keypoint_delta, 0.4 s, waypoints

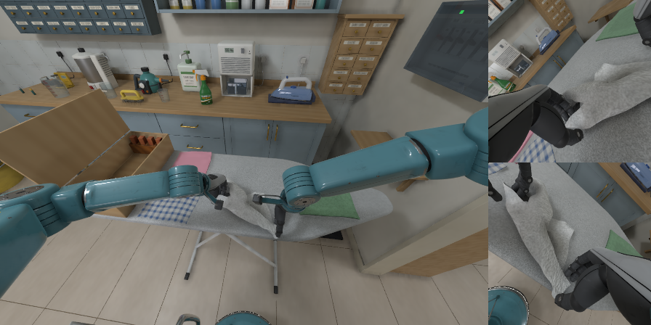R 106 488 232, -10 91 -40, 21 41 89, 37, tips 15 21 125, 21 73 126, 4 73 125. L -89 487 338, 0 100 0, -33 0 -94, 28, tips 15 -25 124, 21 -69 125, 4 -68 125. Base. Head 6 43. Camera 1394, 0 68 73, 100 0 0

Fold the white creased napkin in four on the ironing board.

R487499452516541576524500593t500498500i500502500m500502500 L500500500498500496501500504t500501500i500500500m500500499
